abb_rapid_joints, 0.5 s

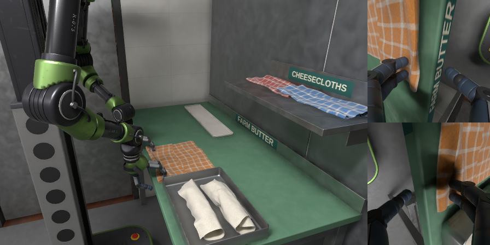R joints -50 -29 89 2 -61 49, 243 -125 790, 62 0 -79, 79 0 62, 59, tips 0 -36 146, 12 40 147, -12 40 146. L joints -53 -28 88 2 -62 53, 245 110 790, 62 0 -79, -79 0 -62, 58, tips 0 35 145, 12 -40 146, -12 -40 146. Torso joints 818. Base. Camera 95 -953 1393, 28 88 -39, 95 -31 -1
T_ROB_R: MoveAbsJ [-50.0,-29.3,89.0,1.6,-60.8,49.4], vmax, fine, tool0;
T_ROB_R: g_MoveTo 58.6;
T_ROB_R: Set_thumb [0.0,-35.9,145.6];
T_ROB_R: Set_index [11.5,39.7,146.7];
T_ROB_R: Set_middle [-11.5,40.0,146.5];
T_ROB_L: MoveAbsJ [-53.4,-27.7,88.2,1.7,-61.6,52.8], vmax, fine, tool0;
T_ROB_L: g_MoveTo 57.9;
T_ROB_L: Set_thumb [0.0,35.0,145.0];
T_ROB_L: Set_index [11.5,-39.8,146.3];
T_ROB_L: Set_middle [-11.5,-40.1,146.2];
Set_torso [817.7];
Set_base [0.0,0.0,0.0];

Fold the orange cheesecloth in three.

T_ROB_R: MoveAbsJ [-51.2,-30.1,90.1,1.8,-61.3,50.4], vmax, fine, tool0;
T_ROB_R: g_MoveTo 34.1;
T_ROB_R: Set_thumb [0.0,-29.8,145.6];
T_ROB_R: Set_index [11.5,32.7,146.8];
T_ROB_R: Set_middle [-11.5,32.9,146.6];
T_ROB_L: MoveAbsJ [-54.4,-28.6,89.5,1.8,-62.1,53.7], vmax, fine, tool0;
T_ROB_L: g_MoveTo 45.1;
T_ROB_L: Set_thumb [0.0,29.9,145.0];
T_ROB_L: Set_index [11.5,-32.5,146.4];
T_ROB_L: Set_middle [-11.5,-33.0,146.3];
Set_base [-0.1,0.2,0.0];
